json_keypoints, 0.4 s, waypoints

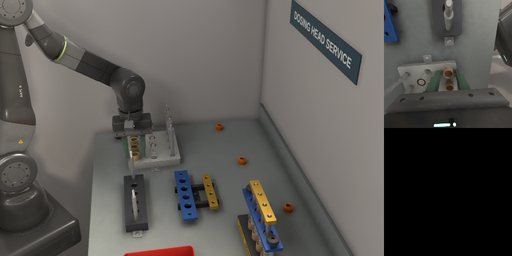R 384 -119 44, 0 0 -100, -83 56 0, 37. Camera -255 -1082 809, 58 64 -51, 73 -68 -2
{"arm": {"points": [383.5, -118.5, 164.2, 407.2, -134.9, 44.3, 360.1, -102.7, 44.1]}}

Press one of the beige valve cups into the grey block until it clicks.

{"arm": {"points": [383.4, -118.2, 159.2, 392.0, -124.1, 39.3, 375.5, -112.8, 39.2]}}
